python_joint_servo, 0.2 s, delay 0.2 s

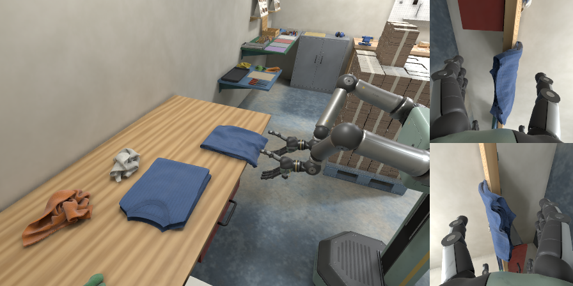R joints 110 12 -146 107 -21 -71 -14, 703 -96 855, 98 5 -21, -21 1 -98, 126, tips 0 -74 145, 23 73 147, 0 73 147, -23 73 147. L joints 107 8 -140 104 -52 -71 9, 700 104 852, 98 4 -21, 21 -2 98, 126, tips 0 74 145, 23 -73 147, 0 -73 147, -23 -73 147. Torso joints 596. Base. Camera 562 1128 1635, 31 -77 -55, -92 -39 3
right.servo_j([1.917, 0.202, -2.551, 1.861, -0.365, -1.246, -0.239])
right.gripper.move(0.126)
right.move_thumb(0.000, -0.074, 0.145)
right.move_index(0.023, 0.073, 0.147)
right.move_middle(0.000, 0.073, 0.147)
right.move_ring(-0.023, 0.073, 0.147)
left.servo_j([1.861, 0.137, -2.440, 1.808, -0.899, -1.244, 0.157])
left.gripper.move(0.126)
left.move_thumb(0.000, 0.074, 0.145)
left.move_index(0.023, -0.073, 0.147)
left.move_middle(0.000, -0.073, 0.147)
left.move_ring(-0.023, -0.073, 0.147)
torso.move(0.596)
base.move(0.000, 0.000, 0.000)

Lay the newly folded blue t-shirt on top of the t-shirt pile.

right.servo_j([1.878, 0.208, -2.562, 1.733, -0.197, -1.158, -0.404])
right.gripper.move(0.119)
right.move_thumb(0.000, -0.069, 0.145)
right.move_index(0.023, 0.067, 0.147)
right.move_middle(0.000, 0.067, 0.147)
right.move_ring(-0.023, 0.067, 0.147)
left.servo_j([1.871, 0.116, -2.508, 1.694, -0.652, -1.156, -0.031])
left.gripper.move(0.120)
left.move_thumb(0.000, 0.070, 0.145)
left.move_index(0.023, -0.068, 0.146)
left.move_middle(0.000, -0.067, 0.146)
left.move_ring(-0.023, -0.068, 0.146)
